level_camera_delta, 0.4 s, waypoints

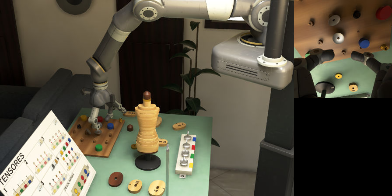R -201 914 1560, 1 100 0, 48 0 87, 36, tips 0 -31 158, 30 125 157, 0 28 160, -30 123 159. Base. Camera 981, -1 45 89, 100 1 0

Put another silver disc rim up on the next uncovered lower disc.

R476510500500510501499t500500500i500500500m500500500r500503497 B500500500
